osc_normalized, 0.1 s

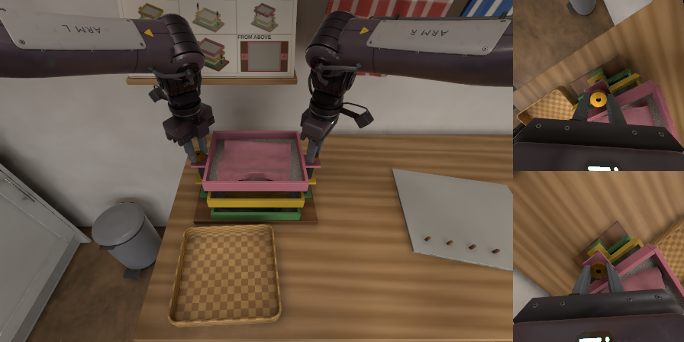R 573 -151 189, 0 0 -100, -82 57 0, 27. L 574 153 190, 0 0 -100, 82 -57 0, 29. Base. Head 0 47. Camera 137 0 593, 68 0 -73, 0 -100 0

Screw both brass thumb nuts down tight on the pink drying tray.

[0.000, 0.000, 0.000, 0.000, 0.000, 0.000, 0.69, -0.002, 0.001, -0.001, 0.001, -0.002, -0.005, 0.69, 0.000, 0.000, 0.000, 0.000, 0.000]
